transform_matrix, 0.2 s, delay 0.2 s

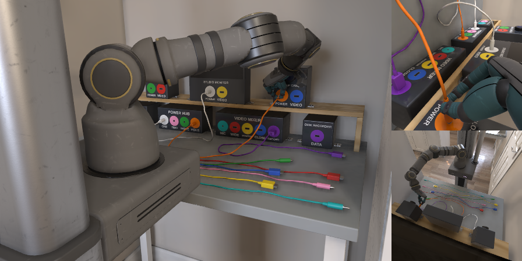R 651 -130 172, 66 -5 -75, -4 99 -11, 0, tips 14 30 105, 14 46 106, 6 37 57. Base. Camera -379 -392 363, 84 46 -28, 47 -88 -3
matrix: -0.746 -0.043 0.664 0.651 -0.104 0.993 -0.052 -0.130 -0.658 -0.108 -0.746 0.172; gripper: 0.000; thumb: 0.014 0.030 0.105; index: 0.014 0.046 0.106; middle: 0.006 0.037 0.057
base: 0.000 0.000 0.000

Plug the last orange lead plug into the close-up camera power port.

matrix: -0.745 -0.042 0.666 0.655 -0.104 0.993 -0.054 -0.130 -0.659 -0.109 -0.744 0.172; thumb: 0.013 0.037 0.103; index: 0.015 0.039 0.104; middle: 0.006 0.037 0.056
